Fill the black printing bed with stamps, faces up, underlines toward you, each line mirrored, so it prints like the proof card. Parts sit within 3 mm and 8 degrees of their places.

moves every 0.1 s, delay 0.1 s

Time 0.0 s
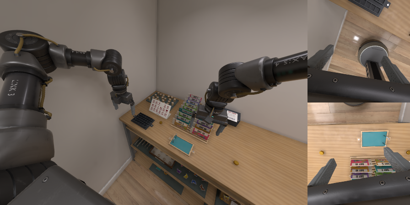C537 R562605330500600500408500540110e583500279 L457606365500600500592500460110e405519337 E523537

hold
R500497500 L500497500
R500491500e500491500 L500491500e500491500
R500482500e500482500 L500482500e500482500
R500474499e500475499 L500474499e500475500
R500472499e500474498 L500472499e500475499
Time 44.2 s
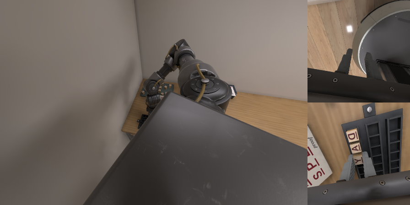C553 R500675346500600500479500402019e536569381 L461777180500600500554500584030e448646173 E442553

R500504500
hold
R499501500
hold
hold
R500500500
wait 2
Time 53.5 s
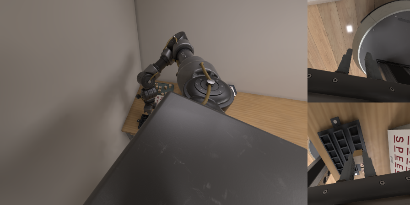C553 R494665347501600500523500597019e532561382 L461777180500600500554500584030e448646173 E442553

R500517500
R500509499
R500503500
R499501500
hold
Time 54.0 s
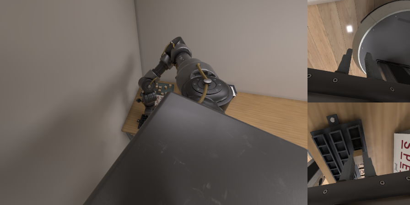C553 R494671347500600500521500598019e531566382 L461777180500600500554500584030e448646173 E442553

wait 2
R500500500
R500501501e498498500
R500503501e497499500
R500504501
R500505500
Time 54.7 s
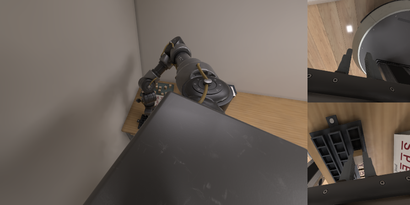C553 R494672348500600500521500598019e530566382 L461777180500600500554500584030e449646173 E442553

R500506499
R500506499
R499499500
hold
L500500500
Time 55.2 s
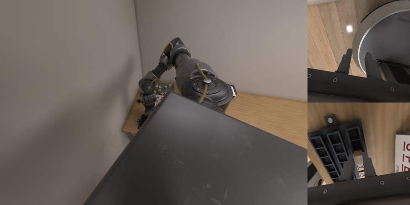C553 R494673347501600500521500598019e529567382 L461777180500600500554500584030e448646172 E442553

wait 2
R500500500
R500501500
R500503500
R500504500
R500506500
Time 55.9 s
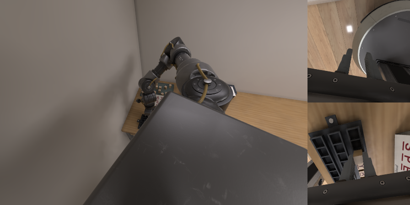C553 R494673348500600500521500598019e530566382 L461777180500600500554500584030e448646173 E442553

R500507500
R500500500
hold
hold
R500501500
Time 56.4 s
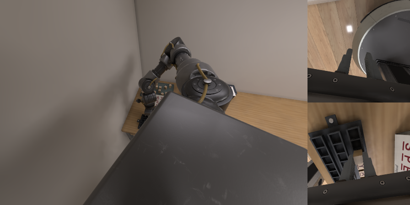C553 R494673347500600500521500598019e530566382 L461777180500600500554500584030e448646172 E442553

hold
hold
R499497500
R499495500
R499495500
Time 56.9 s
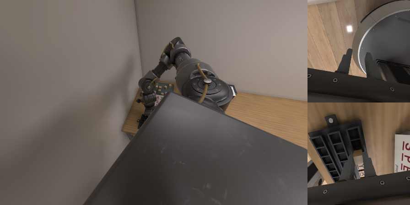C553 R493672347500600500521500598019e530566382 L461777180500600500554500584030e448646172 E442553

hold
hold
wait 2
R501500500
hold
R501502500
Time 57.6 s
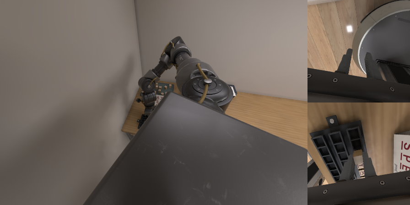C553 R494671348500600500521500598019e530566382 L461777180500600500554500584030e448646172 E442553

R501505500
R500506500
R500506500
R500506500
R500506500
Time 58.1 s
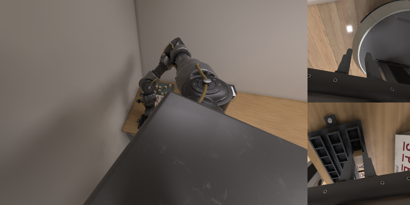C553 R494674348500600500521500598019e530567382 L461777180500600500554500584030e448646172 E442553

hold
hold
hold
R500500500500500500511
hold
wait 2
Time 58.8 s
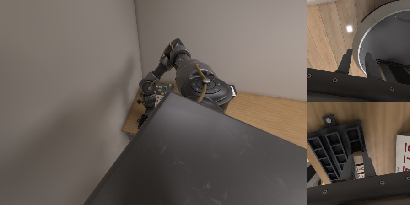C553 R494675348500600500521500598021e530568382 L461777180500600500554500584030e448646172 E442553

hold
R500499499
hold
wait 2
R500491500500500500503
R500480501500502500500
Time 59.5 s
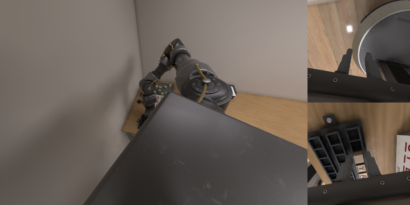C553 R494675347500600500521500598030e530568382 L461777180500600500554500584030e448646172 E442553

R500468502500509501500
R500461504499518501500
R500459508498529501500
R500462513497537501500e523475500
R499466519497541501500
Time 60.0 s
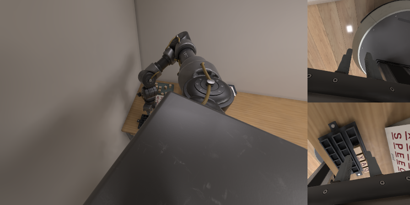C553 R494660349499600499542502591033e537559383 L461777180500600500554500584030e448646173 E442553

R498468524497541502500
R498472528497542502500
R498475532498542503500
R499480535499542503500
R499484536499542503500
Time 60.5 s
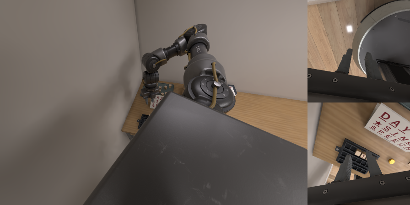C553 R493645361493600497591508541033e551552381 L461777180500600500554500584030e448646173 E442553

R498487538500542503500
R497489539500541503500
R498491540501542503500
R498493540502542503500
R498496539502541503500e498497500
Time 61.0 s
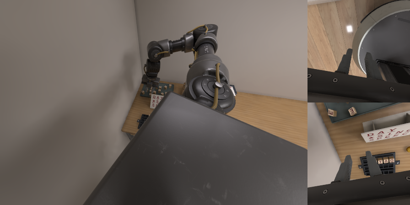C553 R492638380487599504595513471033e559551379 L461777180500600500554500584030e448646173 E442553

R497497541503541503500e494495502 Le499500500
R497498546503540503500
R498499551503537502500
R498502555502526501500
R497505557501514500500
